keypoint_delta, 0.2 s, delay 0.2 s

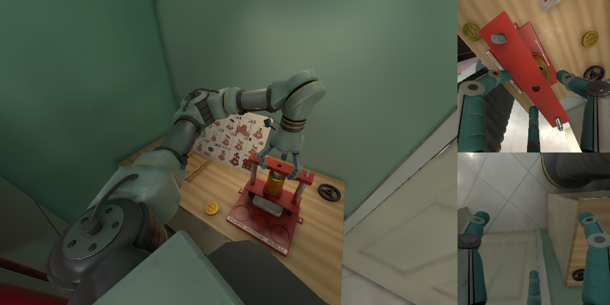R 466 405 -14, 0 100 0, -42 0 91, 142, tips 0 -82 147, 71 41 147, -71 41 147. L 165 353 359, 1 100 4, 54 -4 84, 79, tips 0 47 147, 41 -24 147, -41 -24 146. Base. Head 44 39. Camera 595, 0 64 77, 100 0 0

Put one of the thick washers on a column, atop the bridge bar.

R500500500 L499458498498500497503500504t500500500i500500500m500500500 B500500500
